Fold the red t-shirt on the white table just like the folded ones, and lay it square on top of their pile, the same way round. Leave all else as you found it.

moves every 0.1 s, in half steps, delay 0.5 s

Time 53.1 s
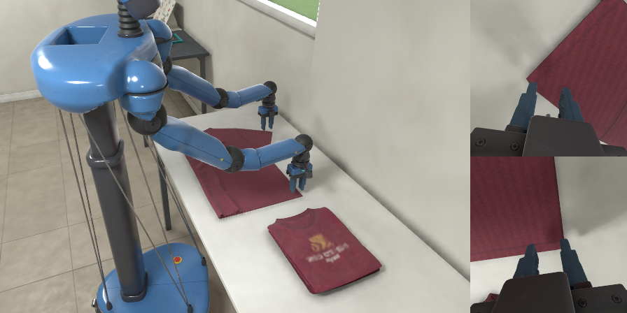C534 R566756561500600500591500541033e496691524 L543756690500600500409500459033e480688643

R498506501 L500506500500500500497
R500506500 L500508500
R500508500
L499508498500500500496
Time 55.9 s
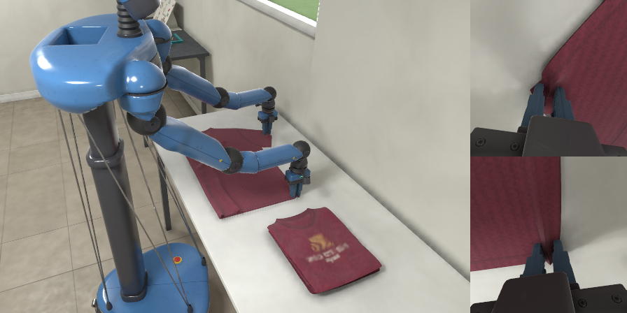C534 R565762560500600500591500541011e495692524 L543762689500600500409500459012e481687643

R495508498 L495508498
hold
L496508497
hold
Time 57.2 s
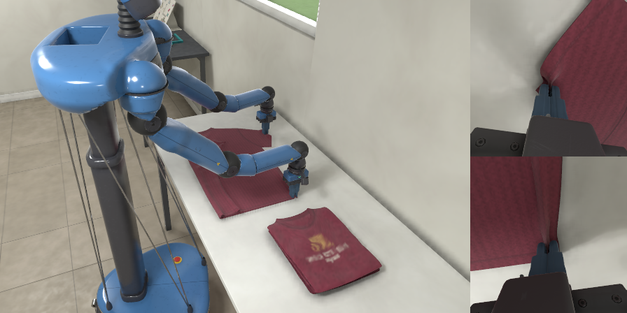C534 R563762559501600500591499542004e492695522 L541760689501600500409501459003e478692641

R494482496 L480454492504500494500
R491480495 L474448488505500491500
R488478494 L468446484504500489500
R485476492 L464444484506500488500
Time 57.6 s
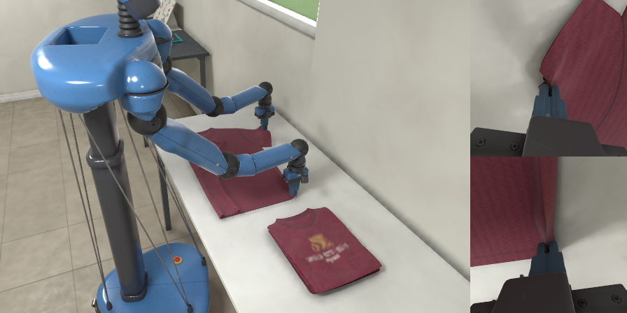C534 R562759559500600500591499542004e491696522 L539753688504600502409505459003e474696638

R483478493 L460446482505500487500
R483482493 L457450481505500487500
R480484492 L456454481506500486500
R480484492 L453456481506500486500
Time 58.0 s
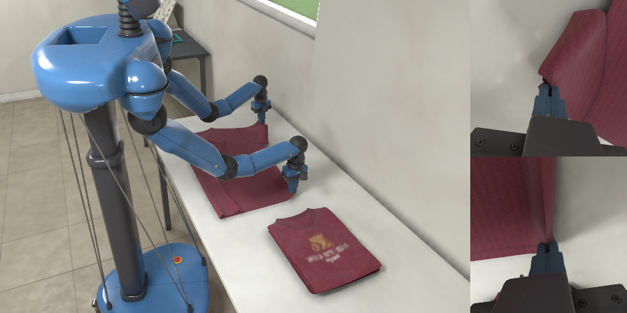C534 R561755558500600500591499542004e490698521 L535742686510599505410512459003e468702635

R478486491 L451460477506500486500
R478488491 L451466477506500484500
R478492491 L451474477506500486500
R479492493 L452480479506500488500
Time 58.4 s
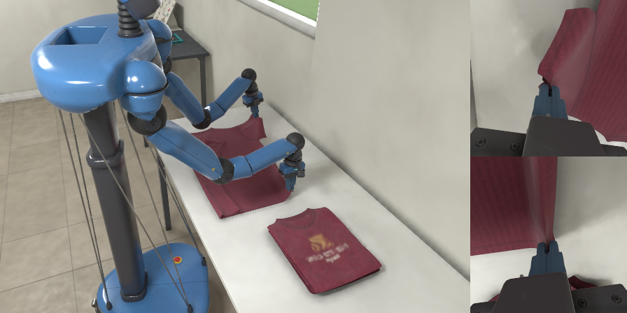C534 R557750556501600500591499542004e487700520 L526731682521597510411523459003e460709630

R479494493 L455484480506500488500
R480496492 L455486480506500488500
R480496490 L455490480504500489500
R480498490 L455496480503502492500
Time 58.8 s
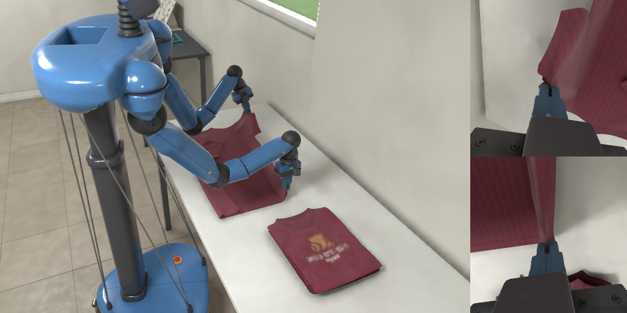C534 R553747555501600500591499541004e483704518 L515722677532594515415535461003e451714625

R482502491 L456504481501500497500
R483504493499500503500 L456510481499500503500
R484506494 L458516482498500505500
R486508494 L461518483498500505500
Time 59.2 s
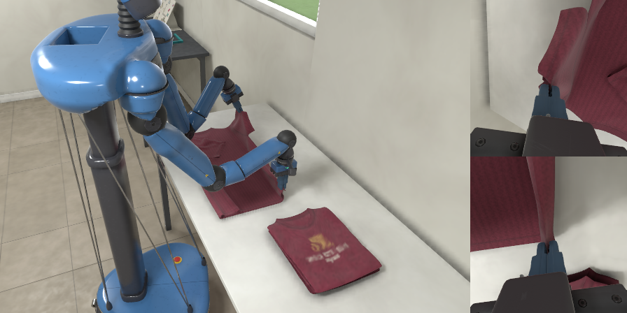C534 R548746553501600500591499541004e480706516 L505719672540590519418544463003e441718618

R485508492 L461520483498500505500
R486508494 L463522482498500505500
R487508495 L463524482496500506500
R487508495 L464524484495500509500
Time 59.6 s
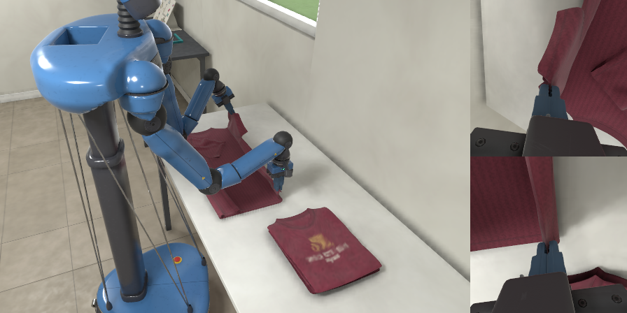C534 R544746551500600500591500541004e477709515 L495720668541589519419545463003e434721612

R488508494 L469526486496500511500
R491508495 L472526489496500511500
R495504498 L483516493
L494506496
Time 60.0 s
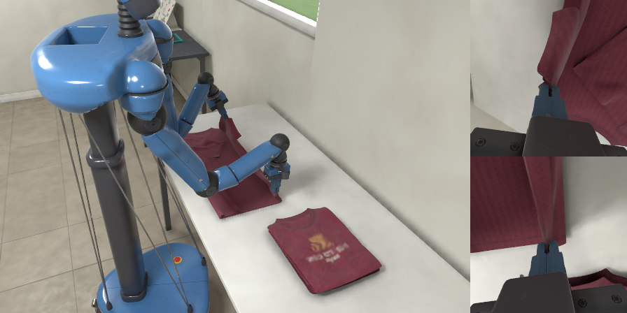C534 R541748550500600500591500541004e474711513 L487725664537591517417541462003e428722606

hold
hold
hold
L500498500
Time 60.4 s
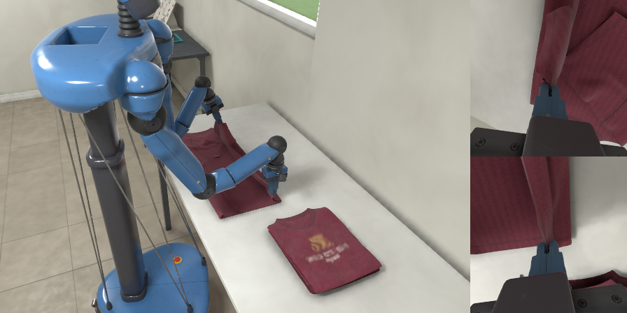C534 R539750549499600500591500541004e471712512 L480730661531594514414534461003e424722601

hold
hold
hold
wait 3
R494508496 L492510497499500503500
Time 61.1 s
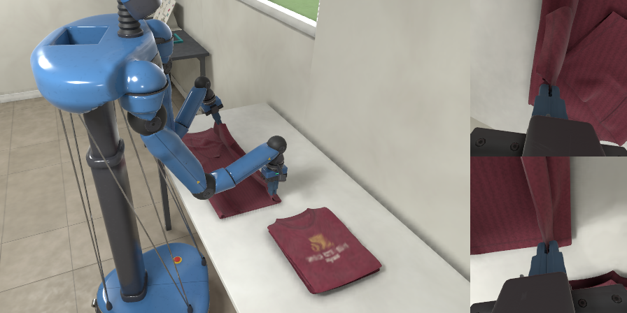C534 R539750549499600500591500541004e471712512 L480731661531594514414534461003e424722600

R488516494 L485518492496500506500
R487518495 L482522491496500506500
R488516494 L483520493498500505500
R491510495 L488512494
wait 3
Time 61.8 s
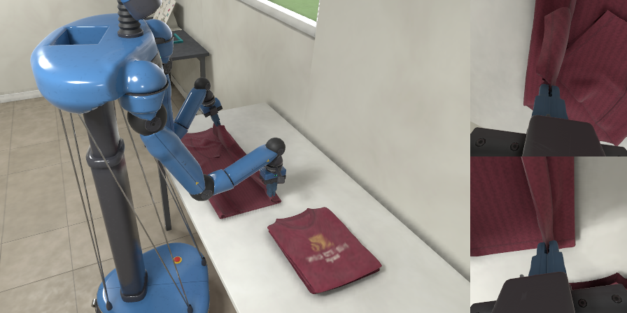C534 R537752548500600500591500541004e470713511 L478733660528595513413531461003e423722599

hold
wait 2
L503500501
R502500499 B500499502
R501500497500502500500 L504498500500502500500 B499498503
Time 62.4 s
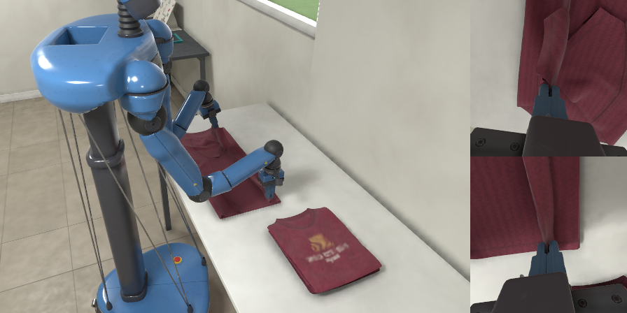C534 R536754548499600500591500541004e468714510 L476736659527596512413529460003e421722597

L506498499 B499498504
R500498496500502500500 L509500500500502500500 B499498505
R502498495500502500500 L510500502 B499497506
R502500495500504500500 L512500501500502500500 B499496507
R502500495500504500500 L513498500500504500500 B499495508
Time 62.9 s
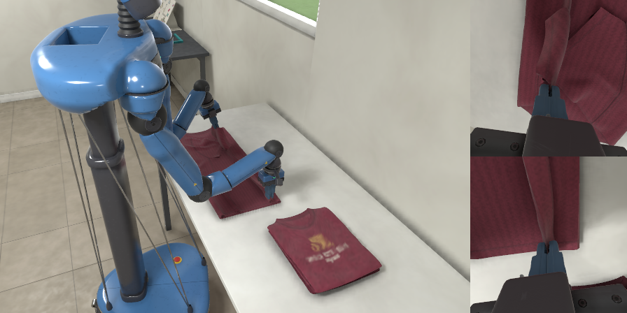C534 R536754548499600500591500542004e468714510 L476736660527596512413529460003e422722597

R502500495500504500500 L516498501500504500500 B499495509
R503500492500504500500 L518498500500504500500 B499495509
R503500492500504500500 L518500500500504500500 B499495510
R503500492500504500500 L521500501500506500500 B498494512
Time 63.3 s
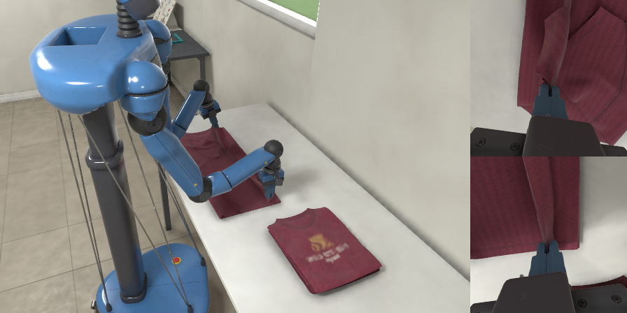C534 R536754548500600500591500541004e468714510 L476736660527596512413529460003e421722597

R503498492500504500500 L523500502500506500500 B498493513
R502498490500506500500 L523498502500506500500 B498493513
R501500488500506500500 L525498501500506500500 B498493514
R504500489500506500500 L528500502499506498500 B498492515
